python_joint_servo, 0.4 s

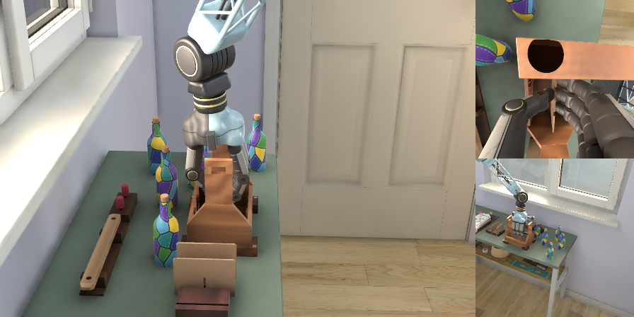R joints -7 58 -32 98 35 39 137, 693 -205 81, -10 -7 -99, -99 -1 10, 0, tips 0 -11 175, 30 10 178, 0 10 177, -30 10 177. Torso joints 582. Base. Camera 605 906 670, 5 -90 -42, -100 -5 1
arm.servo_j([-0.129, 1.006, -0.561, 1.714, 0.617, 0.687, 2.389])
arm.gripper.move(0.000)
arm.move_thumb(0.000, -0.011, 0.175)
arm.move_index(0.030, 0.010, 0.178)
arm.move_middle(0.000, 0.010, 0.177)
arm.move_ring(-0.030, 0.010, 0.177)
torso.move(0.582)
base.move(0.000, 0.000, 0.000)

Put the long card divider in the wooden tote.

arm.gripper.move(0.003)
arm.move_thumb(0.000, -0.015, 0.176)
arm.move_index(0.030, 0.013, 0.178)
arm.move_middle(0.000, 0.013, 0.178)
arm.move_ring(-0.030, 0.013, 0.178)
